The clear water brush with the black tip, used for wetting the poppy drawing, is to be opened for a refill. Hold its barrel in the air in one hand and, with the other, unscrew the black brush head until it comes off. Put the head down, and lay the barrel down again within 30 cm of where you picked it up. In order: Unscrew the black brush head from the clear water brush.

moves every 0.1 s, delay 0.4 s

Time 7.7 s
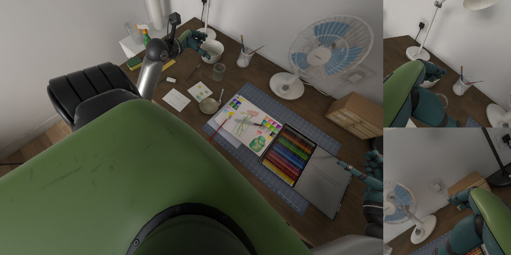C569 R642612265475525594595490528096t515488623i521606624m504606625r487607622l472604602e559629175 L514593377589544509510501400096t515512623i521394624m504394625r487393622l472396602e434627293

hold
Lm500502500
Li498500500m500519499r500511501l500502501
Li496500500m500544485r500542494l502524507
Li495500500m501556462r502564467l506554496
Lm502543456r503553448l507562468
Li498500500m502519467r502525453l504539454
Lm501504486r501504475l501512464
Lm501501494l501500483
Lm500500496r500500497l501500495
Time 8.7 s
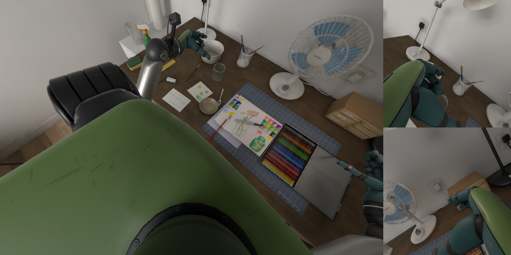C569 R642612265475525594595490528096t515488623i521606624m504606625r487607622l472604602e559629175 L514593377589544509510501400073t515512623i516395624m505452592r489456593l477448599e434627293

Ll501500496
Ri501500500r500489501l500498501 Lm500500498l500500498
Ri502500500m501500500r500458494l502476507
Rm502500500r502436467l506446496
Rm502500500r503447447l507438468
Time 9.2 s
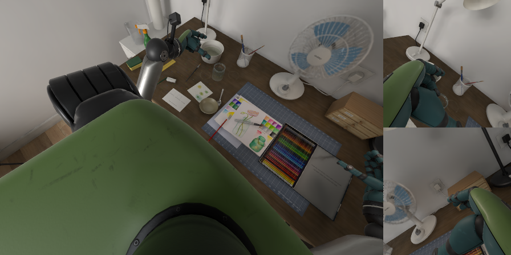C569 R642612265475524594595490528096t515488623i521606624m504606625r487607622l472604602e559629175 L514593377589544509510501400072t515512623i516395624m506456575r490460567l479461561e434627293

Ri501500500r502475453l504461454
Rr501496475l501488464
Rl501500483
Ri500498501r500501497l501500495
R494498503499500500500t500506501i500491501m500494500l501500496 L504504496500500503500t500494501i499506501
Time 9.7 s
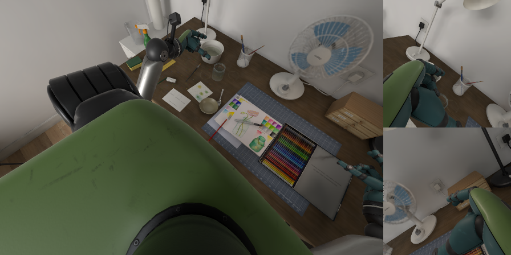C569 R642612265475524594595490528096t515488623i523606624m506606625r490539574l478538578e559629175 L514593377589544509510501400072t515512623i516395624m506456575r490460566l478461560e434627293

R485494506498499500500t500511501i500486501m500488500l500500498 L510509491500501508500t500489501i499511501
R473491511496498501500t500511501i500488500m500488500 L516514487501502513500t500488501i500511501
R464488515494497501500t500512500i500490499m500488500 L519517484501502516500t500489500i500512496
R459485517493497501500t500513500i500489500m500488500 L520518482501502517500t500490494i500513488
R457485518493497501500t500513500i500488500m500488500 L521519482501503517500t500488487i501514483
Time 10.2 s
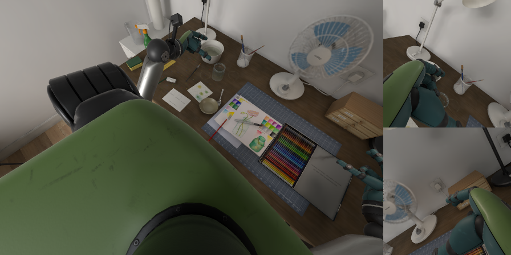C569 R639611266474526593595490529090t515493624i523596626m506601625r490541566l479539560e558629175 L516595375587549509509502400063t515507624i515401625m506456574r490460566l478461560e434627294

R456485519493496501500t500513500i500487500m500488500e491504509 L521520482500503517500t500489483i501511486
R457484518493496501500t500511500i500489500m500488500e493504513 L521519482500503517500t501491487i502510493
R463486515494497501500t500510500i500495500m500489500 L521519483501502517500t501489493i501509498
R471490512496497501500t500502500i500497500m500495500 L521520483501502517500t501490498i500505500
R482494508493503511500t500502500m500497500 L522520482500503516500t500497499i499500500
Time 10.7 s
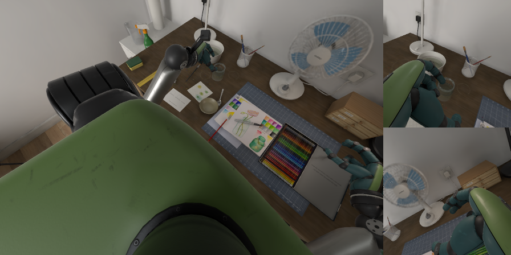C569 R617604275469537588594496535053t515512624i523578625m506582625r490541566l478539560e552630176 L526606365568573506504505400033t516488613i516422609m506456574r490460566l478461560e439628299

R492497504488512527500t500499500e517500524 L521519482500503516500t500496499i501504499m500500498r500499498l500500499
R498499502485517538500t501510498i500495499m500494498r500500498l500500499e538493520 L520519483500503516500t500501500i500502500m499500500r500499500l501500500
R501500500483520542500t500501500i500499500m500499500r500499500l501500500e545489526 L522520482501503517500t500499500m499500500
R501500500483521542500t500510498i500495499m500496498r500500499l501500499e551483525 L523520482501502517500t500497499i500503499m500500501r500500501
R500499501483521542500t499498501i500502501m500503501r500500501l500500501e558476515 L522520482500502517500t501490497i502509496m501500497r500500497l500500498
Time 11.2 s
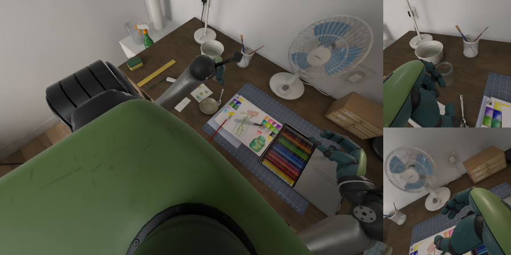C569 R603599281465542584594520529038t515519624i524572625m506572625r490541566l478539560e553631185 L536617356542591505497507400019t516477606i517430607m506456574r490460566l478461559e450628306

R502500499486516533500e548477506 L522520481500503517500t500499500i500501500m501500500r500501500l499500500
R502500499492507516500e524487502 L522521482501503517500t500501501i499497502m500500501l500500501
R500500500i500501500e507496500 L522521482501503516500t500504502r500500502l500500501
R500500500500499501500e502499500 L522521482500502516500
R500500500 L522521482500502517500i500499500
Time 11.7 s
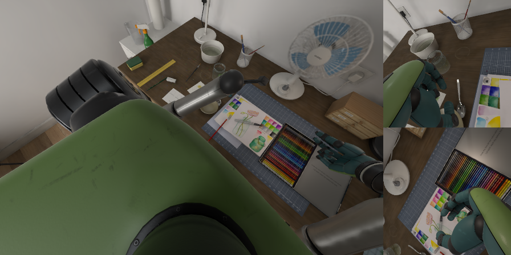C569 R603599280466542584557580483031t515524624i524570626m506570625r490540566l478539560e579623194 L547628346511599505491506401008t517471605i518438605m507456572r490460564l479461558e466627310

L522522482500503517500e533497487
L521522482501503516500e533499475
L521521481501502516500e533499471
L521520482501502515500e532496475
L519519484501502514500e528494481
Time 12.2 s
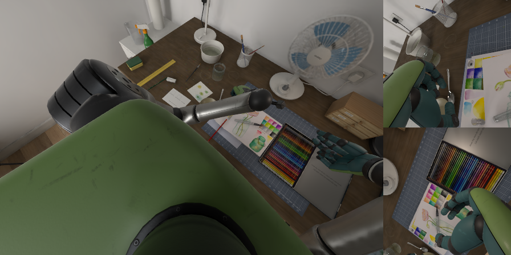C569 R603600280465542584554582481034t515523624i524571626m506571625r490540566l478539560e580621194 L558640336479598507485503401015t517474607i517432608m506457574r490460566l478461560e484626307

L512513489500502510500e519494488
L505506495
hold
hold
hold
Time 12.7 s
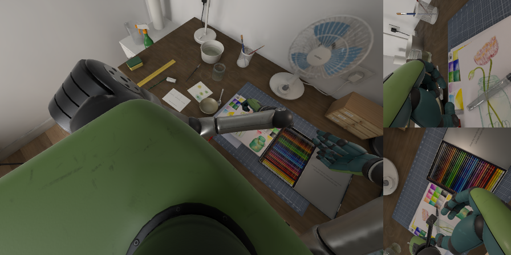C569 R603600280465542584554582481034t515523624i524571626m506571625r490540566l478539560e580621194 L567649328454588509481500402015t517474607i517432608m506457574r490460566l478461560e500623295

L500508496500502500500e496501503
L500518492500503500500e493502507
L499524492500503500500e493502508
L499525494500502500500e493501508
L500522496e496500508
L500518498e498500505
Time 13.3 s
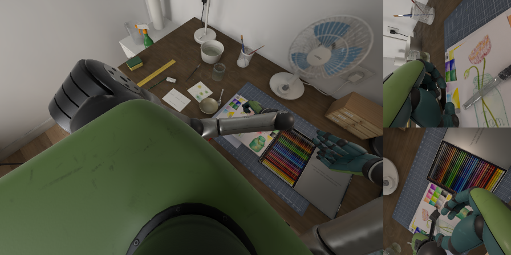C569 R603600280465542584554582481034t515523624i524571626m506571625r490540566l478539560e580621194 L567652326454588510478500402015t517474607i517432608m506457574r490460566l478461560e499624297

L500512500
L500507500
L500503500
hold
hold
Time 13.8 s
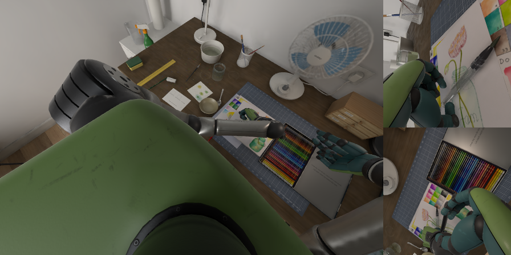C569 R603600280465542584554582481034t515523624i524571626m506571625r490540566l478539560e580621194 L567664324454588511476500403015t517474607i517432608m506457574r490460566l478461560e497624299

L501501500500501500500
L500502500
L500501500
hold
hold
hold
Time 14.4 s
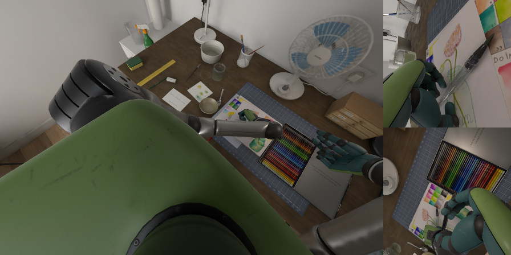C569 R603599280465542584554582481034t515523624i524571626m506571625r490540566l478539560e580621194 L567665324454588511476500403015t517474607i517432608m506457574r490460566l478461560e497624299

L500500500
L500499500
hold
L500499500
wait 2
Lt500497500i500503500
Lt500495500i500505500
hold
Li501505500
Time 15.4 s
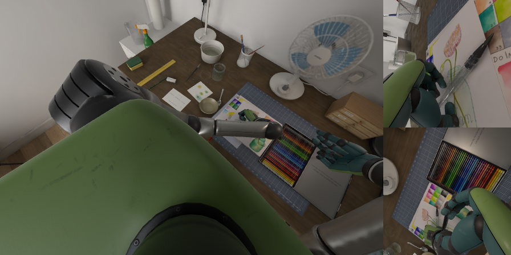C569 R603600280465542584554582481034t515523624i524571626m506571625r490540566l478539560e580621194 L567665324454588511475500403015t517474607i517432608m506457574r490460566l478461560e497624299

Li501505500
Lt501499500i501505500
Lt500498500i500505500
Lt500497500i500505500
Li500503500
Lt500499498i500502498m500500499r500500499
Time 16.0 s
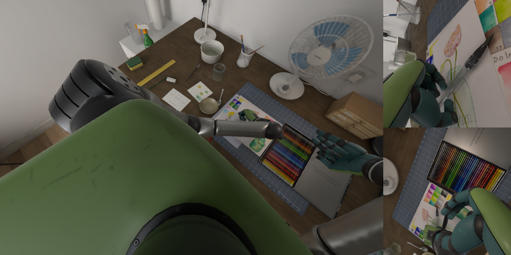C569 R603600280465542584554582481034t515523624i524571626m506571625r490540566l478539560e580621194 L567665324454588511475500403007t517469607i518439608m506457574r490460566l478461560e497624299

Lt501496497i501505497m500500497r500500497l501500497
hold
Lm500500497r500500497
Lm500500497r500500497l501500497
Lm500500497r500500497
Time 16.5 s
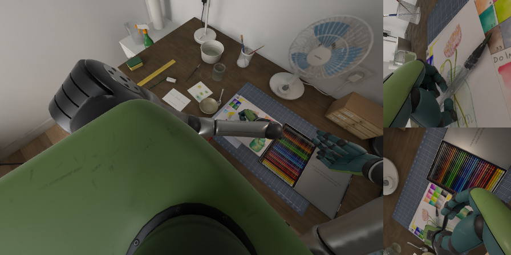C569 R603600280465542584554582481034t515523624i524571626m506571625r490540566l478539560e580621194 L567665324454588511475500403004t517468606i518442608m506457574r490460566l478461559e497624299

Lm500500497r500500497
Lm500500497r500500497l500499498
hold
Lm500500497r500499498
hold
